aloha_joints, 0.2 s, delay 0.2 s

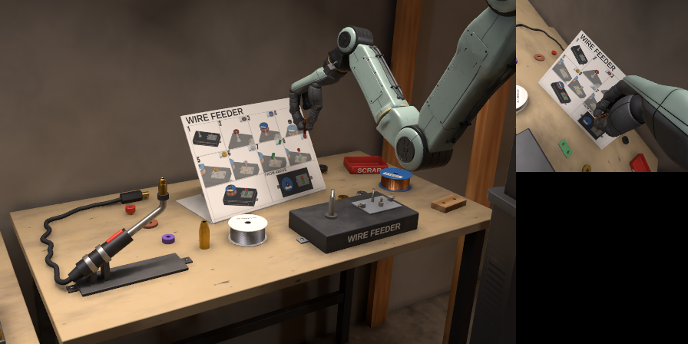R joints -11 24 105 15 -96 -20, 647 180 248, 0 -1 -100, 80 61 0, 0, tips 20 45 149, 31 64 149, 8 64 150, -13 52 68. Torso joints 729. Base. Camera -801 703 675, 91 -24 -35, -25 -97 2
[-0.189, 0.426, 1.841, 0.267, -1.672, -0.353, 0.00, 0.020, 0.045, 0.149, 0.031, 0.064, 0.149, 0.008, 0.064, 0.150, -0.013, 0.052, 0.068, 0.729, 0.000, 0.000, 0.000]

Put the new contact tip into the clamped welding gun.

[-0.355, 0.462, 1.791, 0.276, -1.653, -0.357, 0.00, 0.020, 0.053, 0.146, 0.030, 0.060, 0.148, 0.008, 0.060, 0.148, -0.013, 0.052, 0.068, 0.729, 0.000, 0.000, 0.000]
